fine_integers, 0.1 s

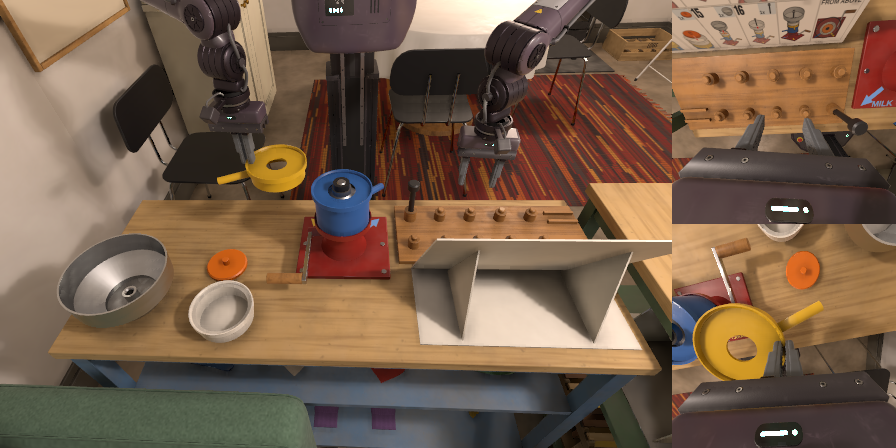R 388 -245 226, 2 1 -100, -17 -98 -2, 5. L 412 259 160, 0 0 -100, -19 -98 0, 55. Base. Camera 1072 -38 691, -71 -2 -70, 1 100 -4
38787,-24539,22639,-31133,2744,-266,469,41169,25915,15972,-31223,3070,51,5464,0,0,0

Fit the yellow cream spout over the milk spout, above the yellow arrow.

38720,-20274,24759,-30385,7045,-180,0,41172,25940,16005,-31237,3066,40,5464,7,7,-1
